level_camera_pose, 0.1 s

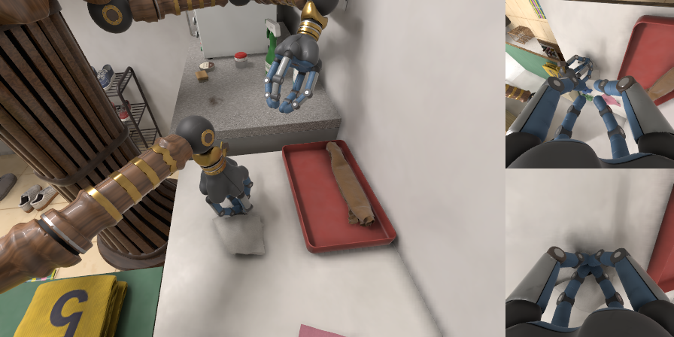R -67 582 385, 24 97 0, 68 -17 -71, 4, tips 0 -13 174, 8 -1 171, 1 11 172, -10 0 172. L 58 360 570, -40 74 -54, 45 67 59, 29, tips 0 24 179, 24 0 179, 0 -24 179, -24 0 179. Base. Camera 1419, -4 74 68, 100 5 0
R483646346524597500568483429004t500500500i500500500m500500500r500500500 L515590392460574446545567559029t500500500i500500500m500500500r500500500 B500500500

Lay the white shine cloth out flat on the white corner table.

R483646346525597500568483429000t500510494i489502493m500485491r514500491
